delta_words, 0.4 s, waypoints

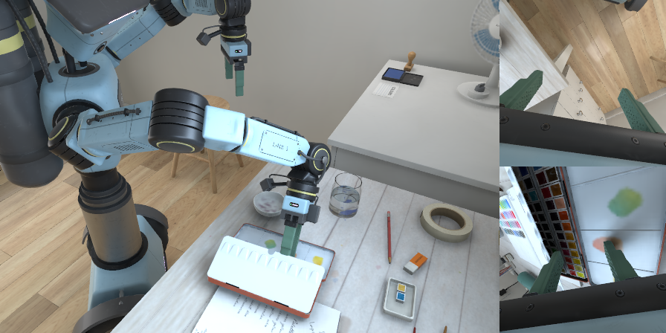R 85 622 552, -21 79 -58, 29 62 73, 60. L -40 429 999, 0 100 0, -27 0 96, 110. Camera 664, 0 58 81, 100 -1 0

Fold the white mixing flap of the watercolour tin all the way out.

R left 7 up 11 near 16 tipaway 2 cw 1 close 13 L right 1 near 1 tipaway 0
